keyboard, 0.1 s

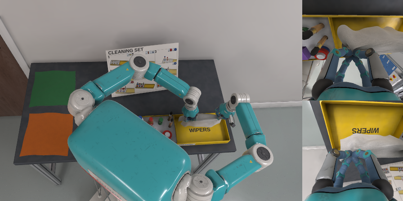R 469 1221 595, -14 99 7, -76 -15 63, 0, tips 0 -9 120, 6 0 118, 0 4 118, -7 0 119. L 301 1223 577, 14 99 -8, 64 -3 77, 3, tips 0 9 120, 10 0 120, 0 -8 120, -5 0 118. Base. Camera 2167, 7 87 48, 100 -8 0

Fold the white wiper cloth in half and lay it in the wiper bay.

R> d1 s9 L> d1 s8 k1 l1 x3
